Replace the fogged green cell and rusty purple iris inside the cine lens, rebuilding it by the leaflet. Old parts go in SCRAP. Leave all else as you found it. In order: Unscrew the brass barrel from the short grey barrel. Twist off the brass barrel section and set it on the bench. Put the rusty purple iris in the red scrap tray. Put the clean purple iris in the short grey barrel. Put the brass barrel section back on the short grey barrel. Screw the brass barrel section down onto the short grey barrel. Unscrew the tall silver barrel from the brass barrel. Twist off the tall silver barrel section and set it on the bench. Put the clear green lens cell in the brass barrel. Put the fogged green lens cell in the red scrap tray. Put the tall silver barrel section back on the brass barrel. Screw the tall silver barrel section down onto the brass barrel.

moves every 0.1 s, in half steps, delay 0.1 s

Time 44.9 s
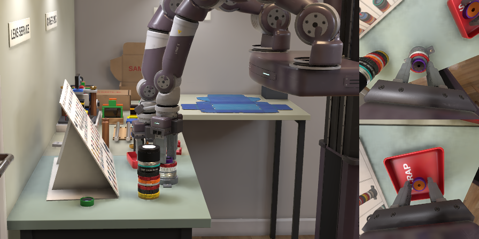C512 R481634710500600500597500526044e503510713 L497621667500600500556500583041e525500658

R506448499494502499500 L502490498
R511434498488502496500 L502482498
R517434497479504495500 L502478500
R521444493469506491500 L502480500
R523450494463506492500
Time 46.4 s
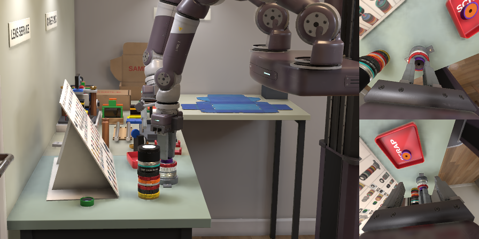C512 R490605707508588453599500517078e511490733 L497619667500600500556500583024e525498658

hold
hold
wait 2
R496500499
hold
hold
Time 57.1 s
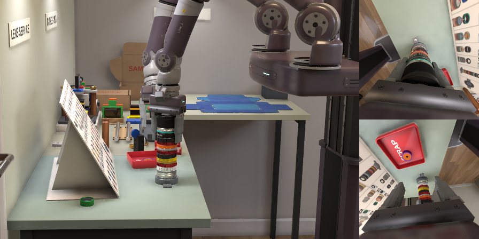C512 R490606708508588453599500517078e511490733 L498606667500600500414500551059e529487656

L502500498500614500500
L502500498500612500500
L502500498500600500500
L502500498500582500500
L502500498500548500500
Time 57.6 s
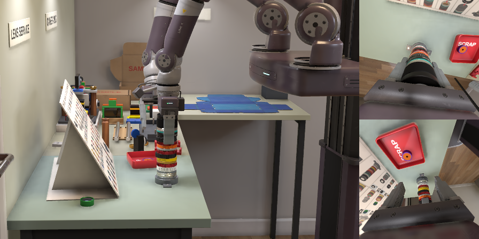C512 R490606708508588453599500517078e511490733 L498606667500600500495500600059e529487656

hold
hold
hold
L502502498500500500510
hold
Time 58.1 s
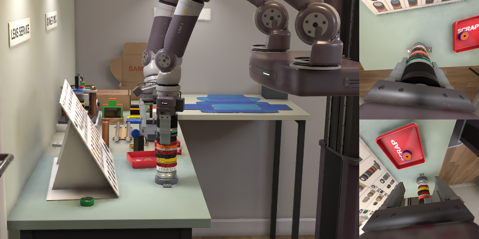C512 R490606708508588453599500517078e511490733 L498606667500600500517500599059e529487656

hold
hold
hold
L502496498
L500496498502490500500
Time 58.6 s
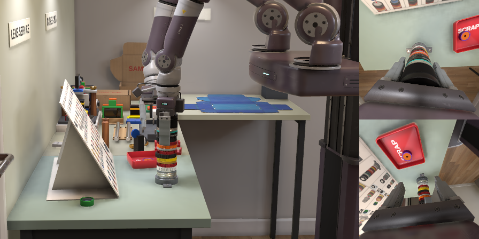C512 R490606708508588453599500517078e511490733 L498607667500600500517500599069e529488656

L500496498502462500500
L502498498500432500500
L502498498500406500500
L502498500500392500500
L502498500500386500500
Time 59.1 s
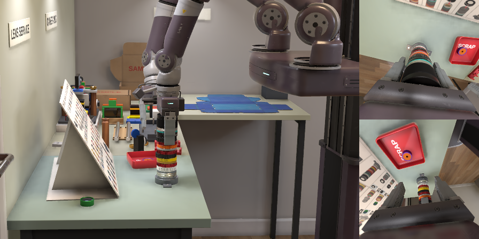C512 R490606708508588453599500517078e511490733 L498606667500600500474500596069e529487656

L502498498500386500500
L502498498500386500500
L502498498500386500500
L502498498502386500500
L502498498502386500500
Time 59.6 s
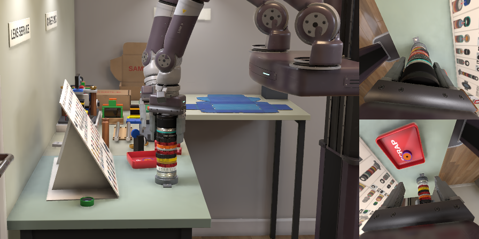C512 R490606708508588453599500517078e511490733 L498606667500600500404500527069e529487656

L502498498500386500500
L502500498500386500500
L502500500500386500500
L502498498502386500500
L502498498502386500500
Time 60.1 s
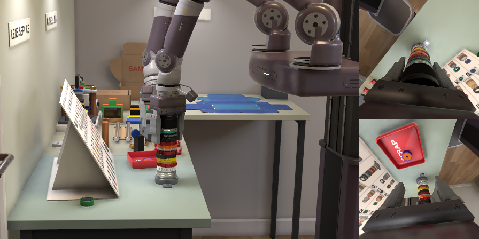C512 R490606708508588453599500517078e511490733 L498606667500600500427500431069e529487656

L502498498502386500500
L502498498500386498500
L502498498500386498500
L502498498500386500500
L502498500502384500500
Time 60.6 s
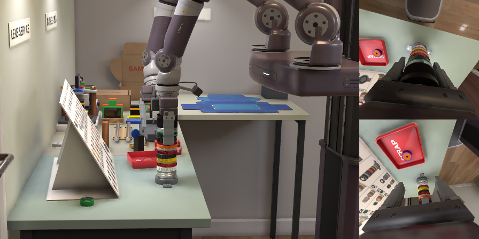C512 R490606708508588453599500517078e511490733 L498606667500600500521500402069e529487656

L504498501502384500500
L502500498500386500500
L502500498500386500500
L502498498500386500500
L502498498502386500500
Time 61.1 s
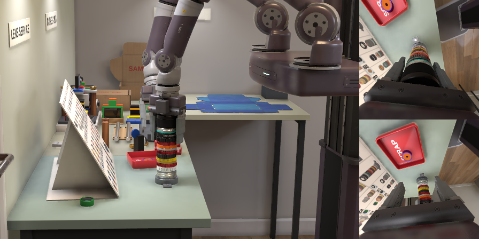C512 R490606708508588453599500517078e511490733 L498606667500600500595500469069e529487656

L502498498502386500500
L502498498500386500500
L502498498500390500500
L502498498500404500500
L502498498500426500500
